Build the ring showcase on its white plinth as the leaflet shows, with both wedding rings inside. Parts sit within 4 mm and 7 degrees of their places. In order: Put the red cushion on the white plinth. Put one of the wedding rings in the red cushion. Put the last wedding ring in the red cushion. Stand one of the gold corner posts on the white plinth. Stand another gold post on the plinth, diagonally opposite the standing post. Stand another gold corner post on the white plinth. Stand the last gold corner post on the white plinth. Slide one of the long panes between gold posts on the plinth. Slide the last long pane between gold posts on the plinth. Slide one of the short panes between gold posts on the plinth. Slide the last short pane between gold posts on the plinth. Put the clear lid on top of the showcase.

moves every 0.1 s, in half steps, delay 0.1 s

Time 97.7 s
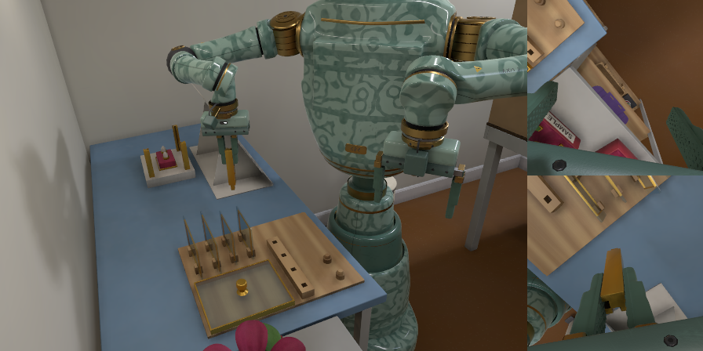C530 R468619480501600501400501508017e436569542 L558606400501600501588500453110e628549417

R426504590501530502500
R426504590503530501500
R426502590502530499500
R428502589500528500500
R426502590501528502500
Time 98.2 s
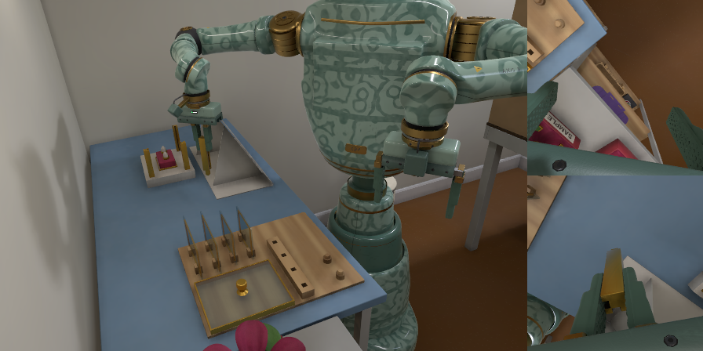C530 R448620503501600501406500534017e437562572 L558606400501600501588500453110e628549417

R426502590501530502500
R427502587500530500500
R427502587500530500500
R425502588503528501500
R426502590503528501500e532476543
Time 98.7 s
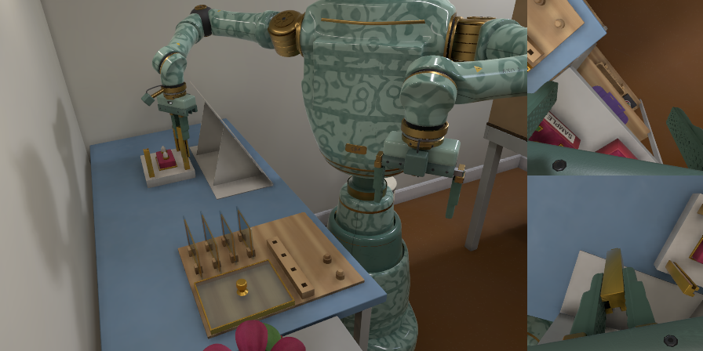C530 R428621526501600501419500558017e446549593 L559606400501600501588500453110e628549417

R428502589500530500500e529484536
R427502587500530500500e524486527
R425504588501530502500e519488520
R427504587501528502500e511496513
R426502590501528502500
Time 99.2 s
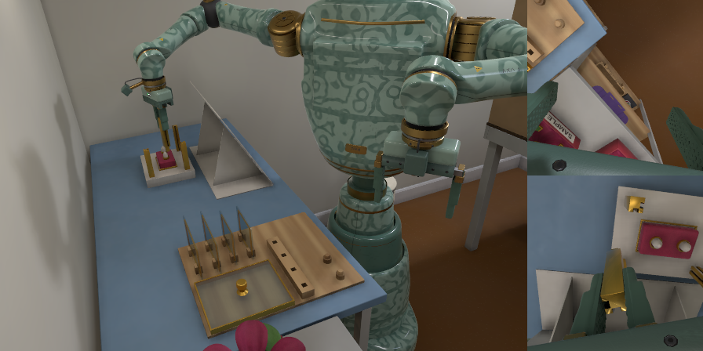C530 R411622547501600501435500576017e453544602 L559606400501600501588500453110e628549417

R425502588501530502500
R425502588501530502500
R430506584502526499500
R436514577502520499500
R444526565501514502500
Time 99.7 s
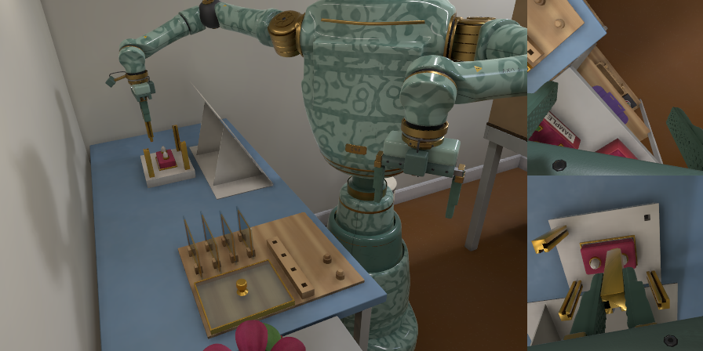C530 R390624573502600502458499591017e452545602 L559606400501600501588500453110e628549417

R453540551501510502500
R469556536501508502500
R480566521
R489560511500502500500
R495546504
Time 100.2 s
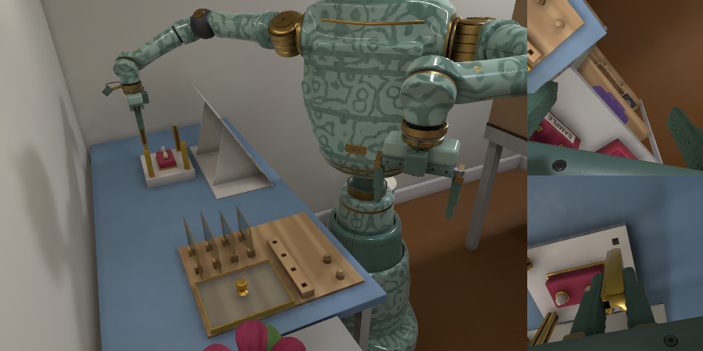C530 R381635583501600502465499594017e447552595 L558606400501600501588500453110e628549417

R500524500
hold
hold
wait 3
R500502500
R500506500497500499500
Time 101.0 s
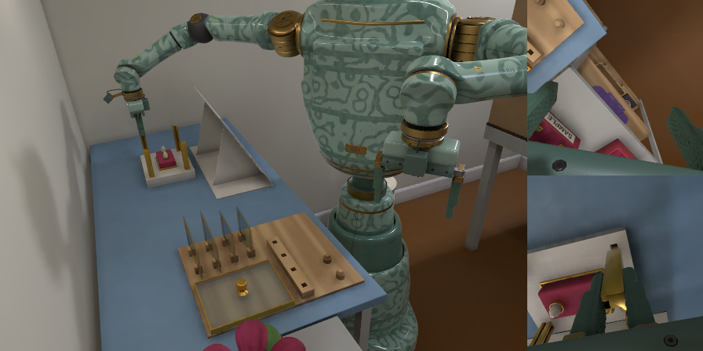C530 R380641584501600502466499594017e445555592 L558606400501600501588500453110e628549417

R499510498
R499510498
R500510500
R501510502
R501510502
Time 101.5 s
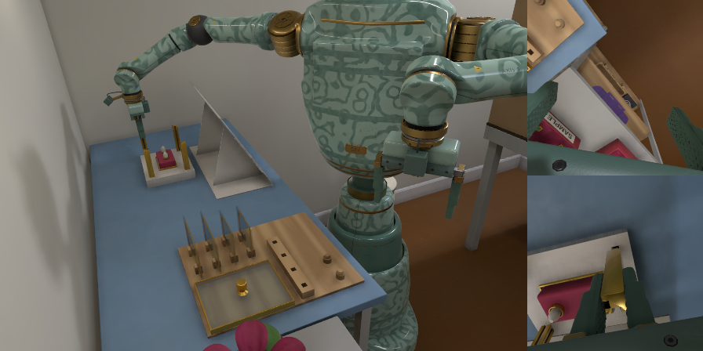C530 R380644583502600500465500594017e444556590 L558606400501600501588500453110e628549417

R502512499499500498500
R502512499
R502512499
R504510499
R504510499
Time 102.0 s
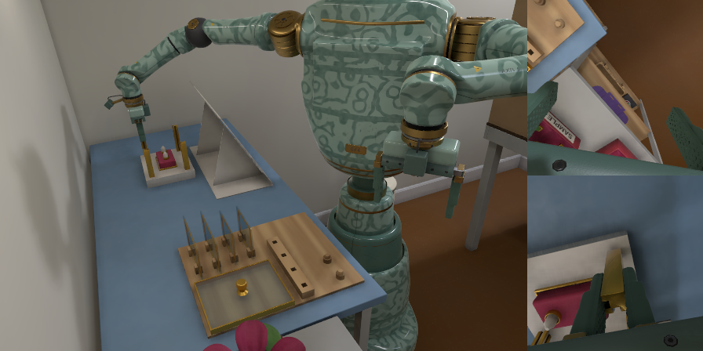C530 R379647584502600500466500594017e443558589 L558606400501600501588500453110e628549417

R504510499
hold
hold
R502498499
hold
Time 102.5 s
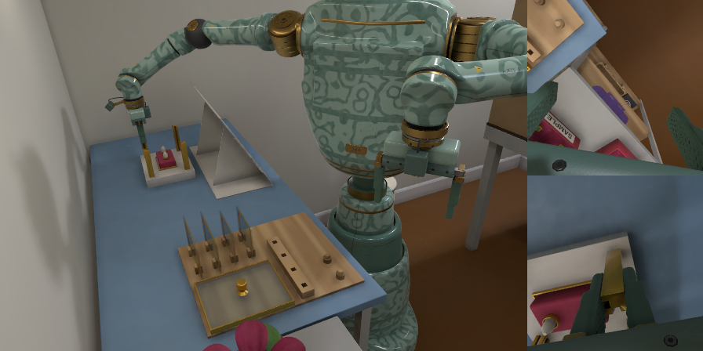C530 R380649583502600500466500594017e443558588 L559606400501600501588500453110e628549417

hold
R502500499500500500500
hold
hold
R502500499499500498519
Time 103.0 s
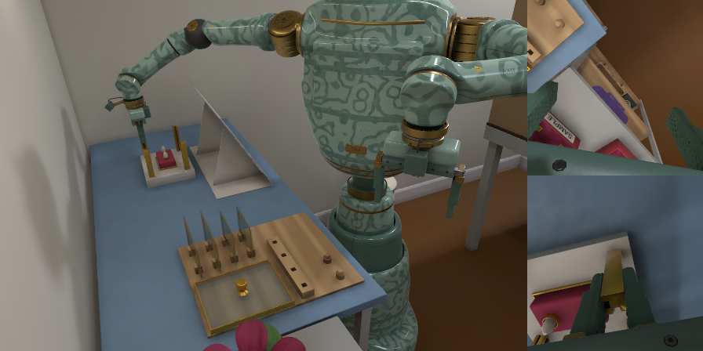C530 R380649583502600501465500594017e442558588 L559606400501600501588500453110e628549417

hold
hold
R501498502
R501486502
R501466502
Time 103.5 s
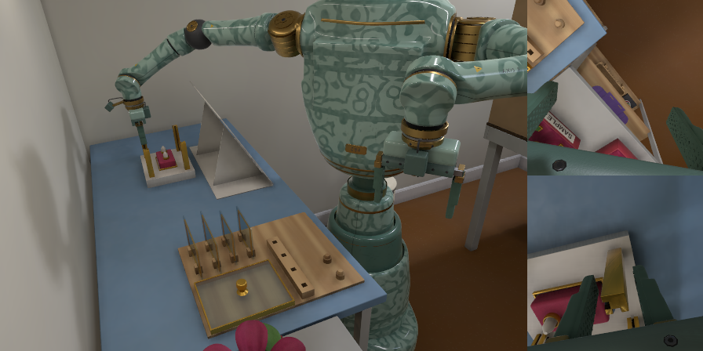C530 R380648583503600500465501594036e442558587 L558606400501600501588500453110e628549417

R502448499
R505438496
R513446478500498500500
R525464449500494500500
R536482423500488500485
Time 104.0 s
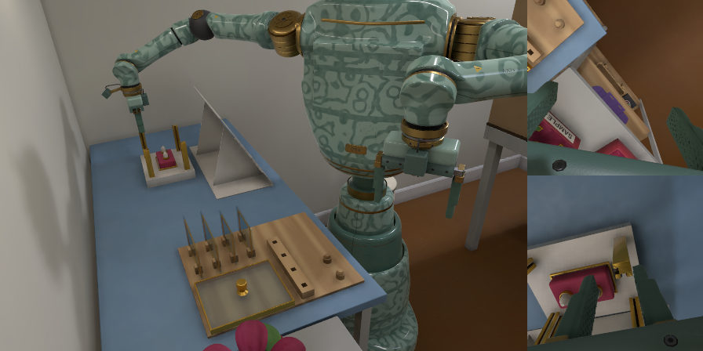C530 R381636580502600500465500594036e446553593 L559606400501600501588500453110e628549417

R545492407500480500500
R550498398500472500500
R551500396500466500500
R550500394500462500500
R549500396497460499500
